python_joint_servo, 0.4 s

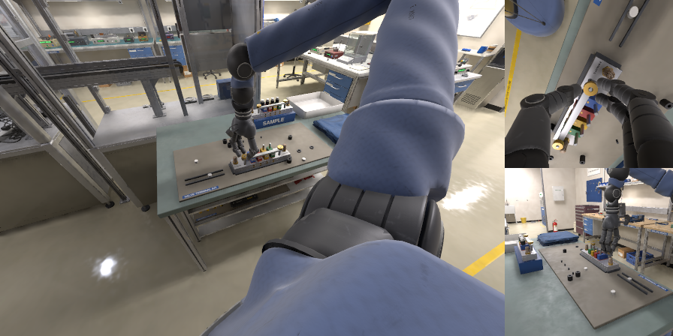R joints -20 121 13 131 -64 15 146, 523 -480 105, 0 0 -100, 100 -4 0, 24, tips 0 -24 176, 15 23 178, -15 23 178. Torso joints 596. Base. Head -48 44. Camera 109 -69 585, 48 -53 -70, -74 -67 0
arm.servo_j([-0.344, 2.108, 0.220, 2.284, -1.110, 0.265, 2.544])
arm.gripper.move(0.024)
arm.move_thumb(0.000, -0.024, 0.176)
arm.move_index(0.015, 0.023, 0.178)
arm.move_middle(-0.015, 0.023, 0.178)
torso.move(0.596)
base.move(0.000, 0.000, 0.000)
head.move(-0.839, 0.766)

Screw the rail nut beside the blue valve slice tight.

arm.servo_j([-0.335, 2.113, 0.217, 2.283, -1.110, 0.274, 2.456])
arm.gripper.move(0.026)
arm.move_thumb(0.000, -0.025, 0.177)
arm.move_index(0.015, 0.024, 0.178)
arm.move_middle(-0.015, 0.024, 0.178)
head.move(-0.838, 0.766)
